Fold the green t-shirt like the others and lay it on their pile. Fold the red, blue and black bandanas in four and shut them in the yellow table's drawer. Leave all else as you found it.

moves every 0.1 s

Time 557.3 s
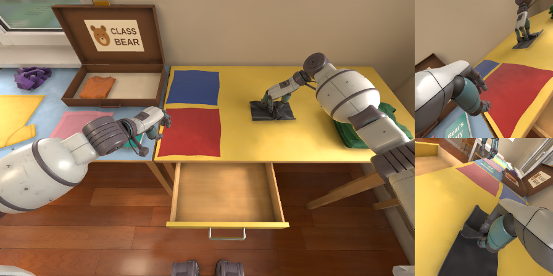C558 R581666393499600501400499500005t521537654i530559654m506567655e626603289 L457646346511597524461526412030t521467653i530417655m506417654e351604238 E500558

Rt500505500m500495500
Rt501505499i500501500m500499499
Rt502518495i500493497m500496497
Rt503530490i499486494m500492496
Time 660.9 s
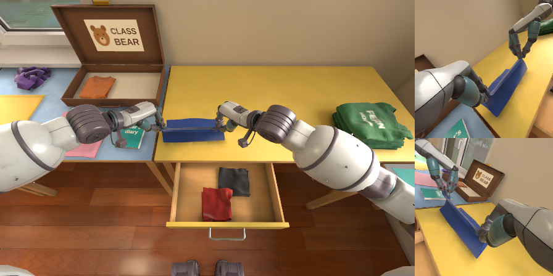C558 R515644349474595514451474583000t520549653i531561655m510561655e638615258 L454644349526595514452526416000t520447653i532436656m506442653e341584244 E500558

R502504522487511501500 L498503522487488499500
R502505522487511501500 L499505521488488499500
R502506521487512501500 L499507521488489499500
R501508521488512501500 L498509521488489499500
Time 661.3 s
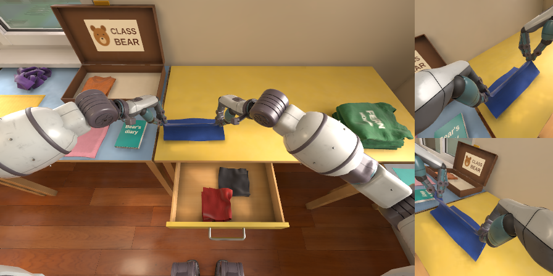C558 R515646357473596501465490593000t520549653i531561655m510561655e630618266 L454646357528596501466511407000t520447653i532436656m506442653e347590252 E500558

R501510520488512501500 L498510521488488499500
R502513519488513502500 L498513520488487498500
R503519518489514503500 L499519519489487497500
R502524516491513503500 L498522516491488497500
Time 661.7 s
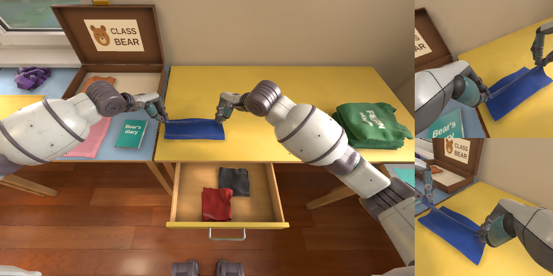C558 R515651364469594490481504598000t520549653i531561655m510561655e623622270 L454651364532594490482496402000t520447653i532436655m506442653e353596259 E500558

R502521512494510502500 L499520512494490498500
R502513507496506501500 L499513507497494499500
R501506503 L499506503499497500500
R501502501500501500500
